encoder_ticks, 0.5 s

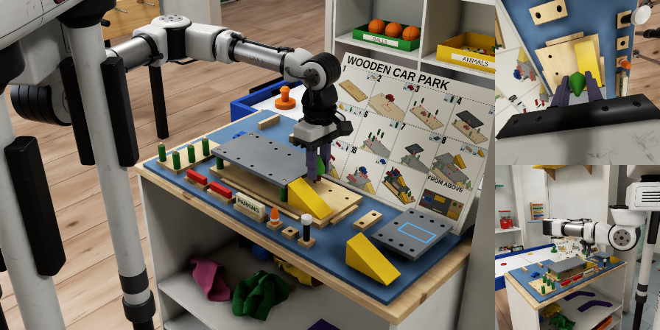R joints 14 90 94 101 -90 -86 11, 456 -461 111, -1 0 -100, -81 59 1, 28. Torso joints 665. Base. Camera -668 -538 757, 85 18 -49, 18 -98 -4
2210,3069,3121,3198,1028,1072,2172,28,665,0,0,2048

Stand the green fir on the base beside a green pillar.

2231,3031,3152,3062,1061,1104,2282,0,669,0,0,2048
